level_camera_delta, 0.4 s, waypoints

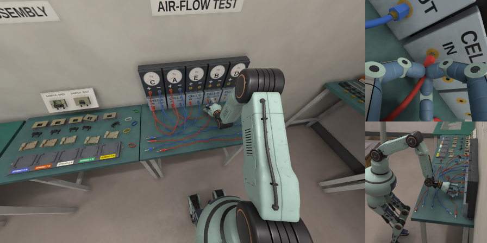R 197 649 636, -16 34 93, 83 -47 32, 4, tips 0 -10 134, 7 4 134, -10 6 134. Base. Head -10 54. Camera 693, 0 81 59, 100 0 0

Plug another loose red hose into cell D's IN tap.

R500500502500500500496t500505496i494497495m507496494 B500500500 E499499
